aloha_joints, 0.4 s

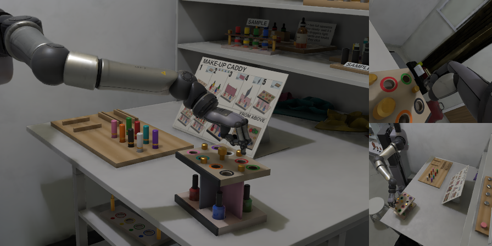R joints 97 127 75 81 -145 -48 75, 117 -774 949, 4 -32 -95, -8 -95 31, 0, tips 21 39 70, 14 42 105, 5 37 63, -8 33 57. Torso joints 792. Base. Camera -838 -1145 1327, 84 46 -30, 48 -88 2
[1.698, 2.219, 1.304, 1.412, -2.535, -0.845, 1.312, 0.00, 0.021, 0.039, 0.070, 0.014, 0.042, 0.105, 0.005, 0.037, 0.063, -0.008, 0.033, 0.057, 0.792, 0.000, 0.000, 0.000]

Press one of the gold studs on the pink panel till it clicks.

[1.715, 2.221, 1.258, 1.405, -2.557, -0.814, 1.337, 0.00, 0.018, 0.037, 0.067, 0.014, 0.040, 0.105, 0.005, 0.036, 0.062, -0.009, 0.033, 0.056, 0.792, 0.000, 0.000, 0.000]
